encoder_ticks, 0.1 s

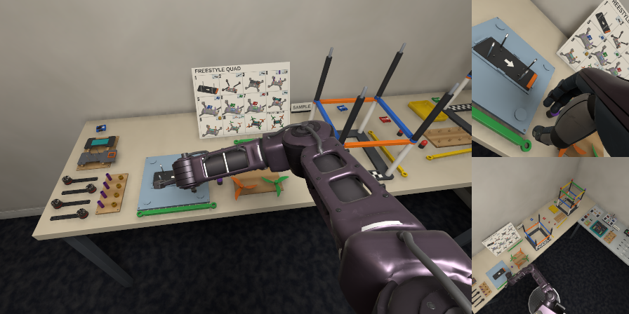R joints 74 26 -105 88 35 -70 99, 564 -81 901, 0 0 -100, 95 -30 0, 27, tips 13 20 104, 17 59 105, 3 59 105, -10 60 102, -24 61 92. Torso joints 759. Base. Head -23 47. Camera 125 -33 1480, 63 -26 -73, -39 -92 0
2887,2342,859,3050,2447,1253,3176,27,13,20,104,17,59,105,3,59,105,-10,60,102,-24,61,92,759,0,0,2048,1788,2583

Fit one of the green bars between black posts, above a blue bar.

2838,2235,840,2922,2425,1292,3194,27,13,19,104,17,60,105,3,59,105,-10,60,102,-24,61,92,760,0,0,2048,1788,2585
